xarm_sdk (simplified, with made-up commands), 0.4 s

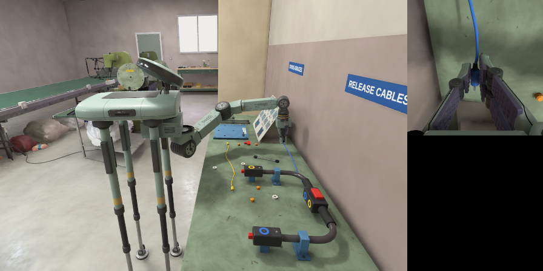R 850 143 84, 11 1 -99, -99 12 -11, 12. Base. Camera 314 -1156 633, 2 93 -36, 100 -3 -2
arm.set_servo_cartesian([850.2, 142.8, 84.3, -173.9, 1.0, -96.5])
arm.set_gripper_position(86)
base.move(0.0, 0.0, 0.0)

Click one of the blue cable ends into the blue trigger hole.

arm.set_servo_cartesian([772.3, 172.3, 180.8, -162.0, 5.3, -99.1])
arm.set_gripper_position(0)
base.move(-0.2, 0.0, 0.0)
